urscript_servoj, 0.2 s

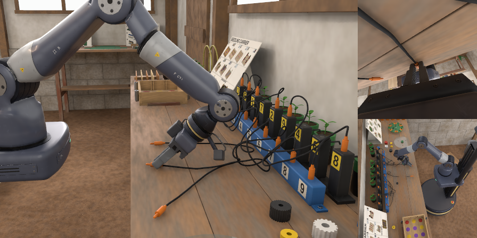R joints 19 63 64 -2 98 -2, 437 -139 16, -68 21 -70, -29 -96 0, 11. Torso joints 484. Base. Camera 391 -924 373, 12 95 -30, 99 -12 0
servoj([0.3372, 1.1013, 1.1222, -0.0311, 1.7083, -0.0352])
rq_move(230)
set_torso([0.484])
set_base([0.000, 0.000, 0.0000])

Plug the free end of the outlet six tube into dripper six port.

servoj([0.3384, 1.0191, 1.1750, -0.0313, 1.6716, -0.0355])
rq_move(255)
set_base([0.000, 0.000, 0.0001])
